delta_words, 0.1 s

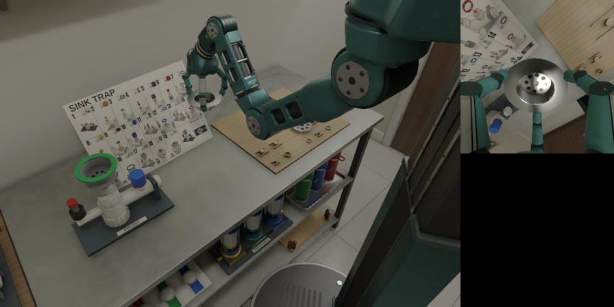R -89 556 870, 0 100 1, 85 0 -52, 101, tips 0 -61 152, 50 29 152, -50 29 152. Base. Camera 783, -1 68 73, 100 2 0

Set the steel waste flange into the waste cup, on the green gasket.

R left 35 up 23 near 36 ccw 7 close 15t500506500i493494500m507494500 B500500500
